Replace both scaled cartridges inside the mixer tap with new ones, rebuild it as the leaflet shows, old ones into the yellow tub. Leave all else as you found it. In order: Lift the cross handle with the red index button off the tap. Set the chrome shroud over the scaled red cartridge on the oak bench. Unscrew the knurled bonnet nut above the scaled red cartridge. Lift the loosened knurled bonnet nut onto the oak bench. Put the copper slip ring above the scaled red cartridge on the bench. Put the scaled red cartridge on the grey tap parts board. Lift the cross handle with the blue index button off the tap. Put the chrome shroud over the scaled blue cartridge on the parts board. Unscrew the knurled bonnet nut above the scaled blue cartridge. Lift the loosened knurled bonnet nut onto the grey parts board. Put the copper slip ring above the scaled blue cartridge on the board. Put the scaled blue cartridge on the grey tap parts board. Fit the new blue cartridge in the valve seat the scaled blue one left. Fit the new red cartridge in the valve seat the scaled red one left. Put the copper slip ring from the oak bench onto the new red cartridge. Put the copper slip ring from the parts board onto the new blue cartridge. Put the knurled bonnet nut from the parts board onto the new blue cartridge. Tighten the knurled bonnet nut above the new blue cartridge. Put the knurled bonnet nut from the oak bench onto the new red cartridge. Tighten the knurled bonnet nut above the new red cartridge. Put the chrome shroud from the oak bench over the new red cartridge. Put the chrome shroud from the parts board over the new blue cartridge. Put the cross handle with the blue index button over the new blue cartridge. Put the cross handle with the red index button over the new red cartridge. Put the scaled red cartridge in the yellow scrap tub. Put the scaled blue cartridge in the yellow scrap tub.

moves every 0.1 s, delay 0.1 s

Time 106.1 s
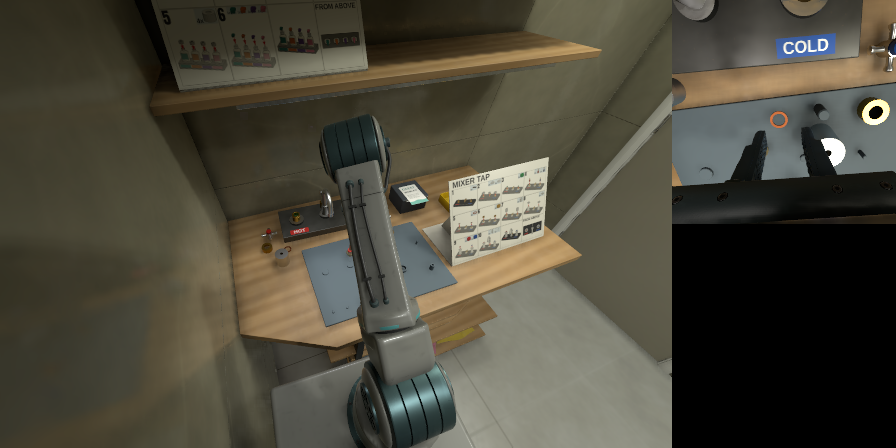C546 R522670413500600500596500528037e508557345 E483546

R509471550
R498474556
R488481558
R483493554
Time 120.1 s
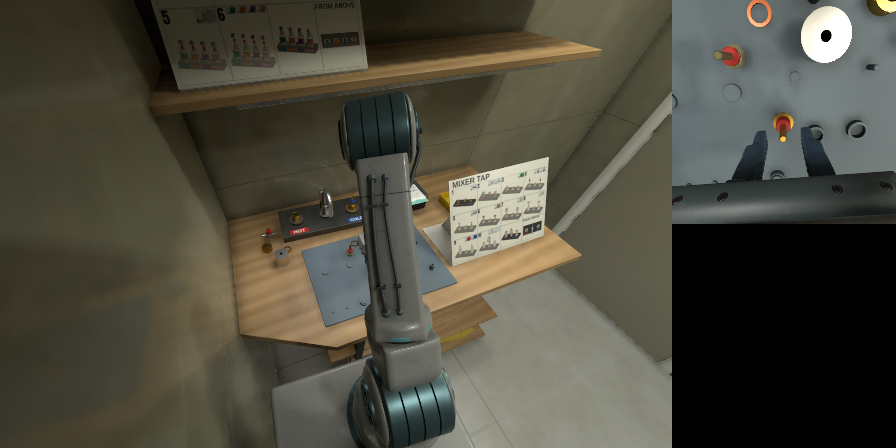C546 R531680377500600500596500528036e514546335 E483546

R501504500500500500464
R500500500
hold
hold
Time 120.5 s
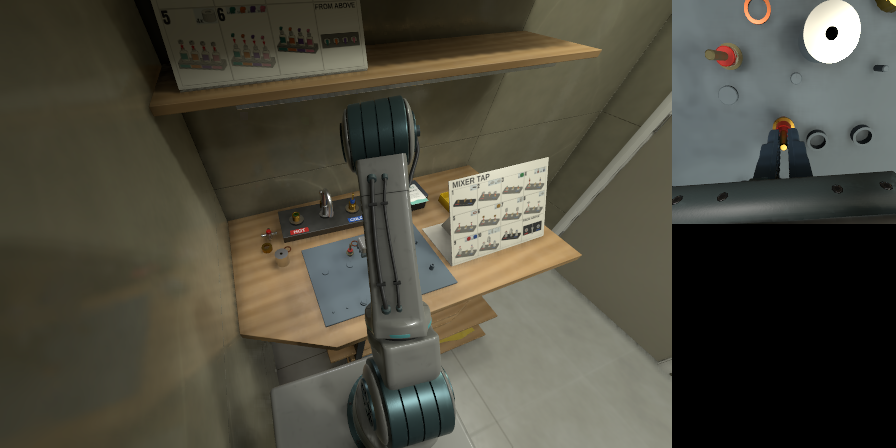C546 R531681377500600500596500528007e514547336 E483546

R500498500
R500487500
R499475500
R496468503
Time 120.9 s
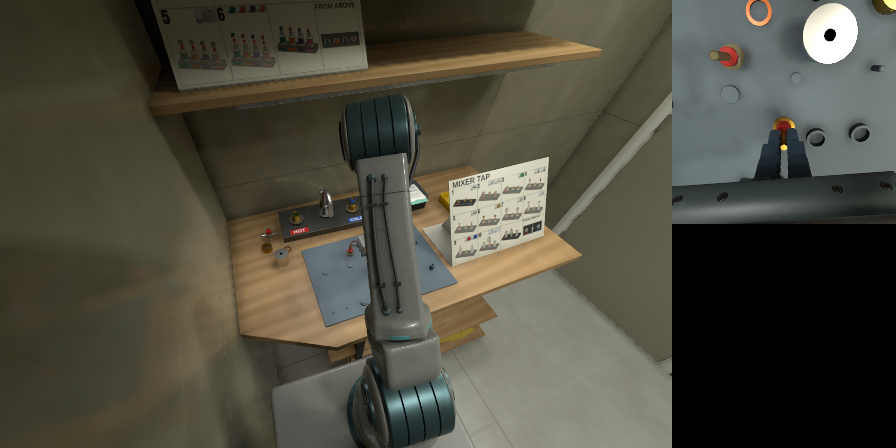C546 R531677377500600500596500528007e514544333 E483546

R489470507
R474472518
R460475527
R449479535
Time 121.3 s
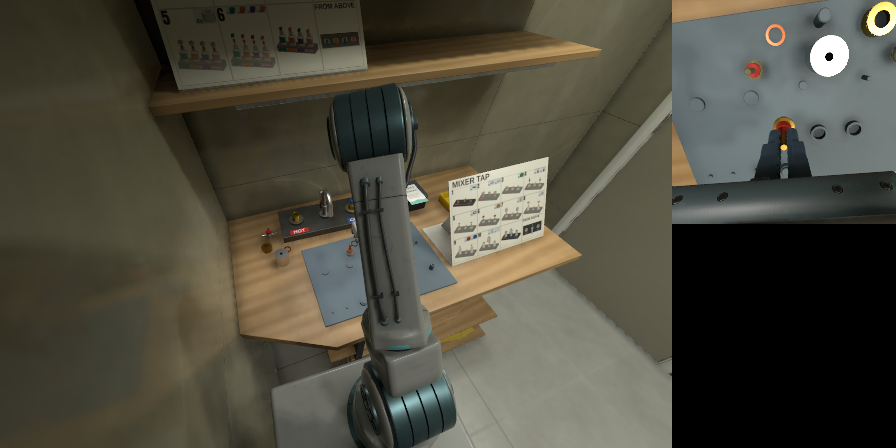C546 R522665383500600500596500528007e508540327 E483546

R445485538
R444491540
R444495541
R445498543
